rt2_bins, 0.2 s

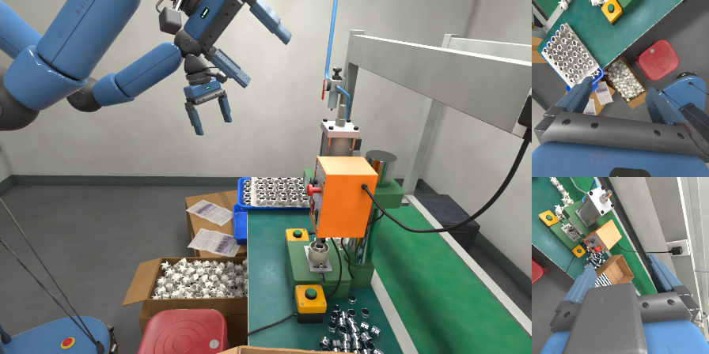R 794 -123 1375, 77 0 -64, 60 -35 72, 94. L 675 216 1150, 25 -2 -97, -74 -65 -18, 94. Camera 765 -667 1436, 7 89 -46, 100 -6 4

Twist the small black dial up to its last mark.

0 128 128 118 128 128 128 0 128 129 118 128 128 128 0
